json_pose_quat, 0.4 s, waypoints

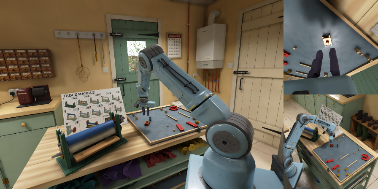R 507 -350 958, 0 0 -100, 100 6 0, 21. Base. Camera 144 460 1291, 41 -89 -21, -91 -41 -6
{"arm": {"position": [0.507, -0.350, 0.958], "rotation": [0.001, -0.685, -0.729, 0.000], "gripper": 0.021}, "base": [0.000, 0.000, 0.000]}

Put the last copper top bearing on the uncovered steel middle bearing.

{"arm": {"position": [0.501, -0.356, 0.904], "rotation": [0.001, -0.689, -0.725, 0.001]}}
